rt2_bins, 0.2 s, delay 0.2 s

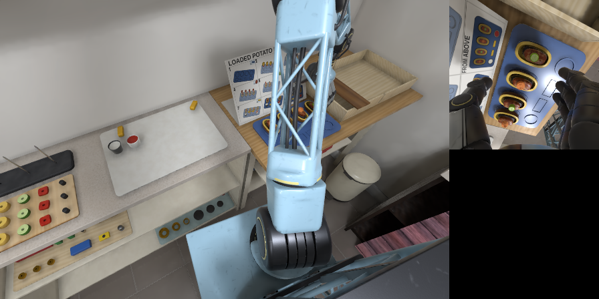R 567 -448 114, 1 0 -100, -89 -45 -1, 131, tips 0 -78 176, 30 76 178, 0 77 178, -30 77 178. Camera 8 178 762, 54 -20 -82, -35 -94 0

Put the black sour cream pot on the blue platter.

0 127 166 127 128 129 156 76 128 131 128 128 123 128 128 123 128 128 122 128
